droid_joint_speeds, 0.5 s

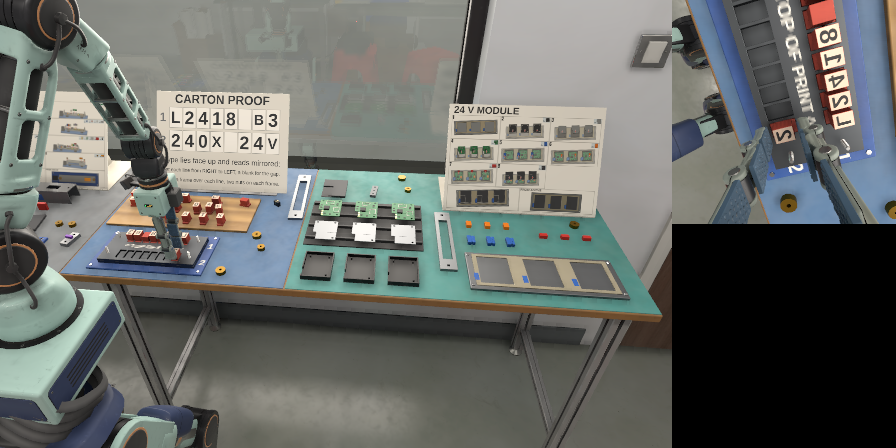R joints 38 23 27 133 -23 28 -82, 368 -81 47, 0 0 -100, 100 1 0, 31. Torso joints 337. Base. Camera -456 -591 746, 80 10 -59, 11 -99 -2

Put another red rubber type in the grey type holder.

[-0.13, 0.02, 0.06, -0.24, 0.07, 0.22, 0.08, 0.77, 0.000, 0.000, 0.000, 0.000]
